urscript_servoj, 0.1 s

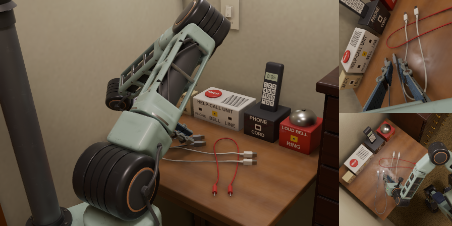R joints -28 60 55 111 72 -78 172, 387 437 54, 71 4 -70, -37 -83 -42, 19. Torso joints 329. Camera -122 -553 707, 37 81 -46, 89 -45 -7
servoj([-0.4830, 1.0416, 0.9542, 1.9374, 1.2647, -1.3625, 3.0063])
rq_move(221)
set_torso([0.329])

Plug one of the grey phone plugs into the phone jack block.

servoj([-0.4773, 1.0450, 0.9474, 1.9360, 1.2537, -1.3584, 3.0173])
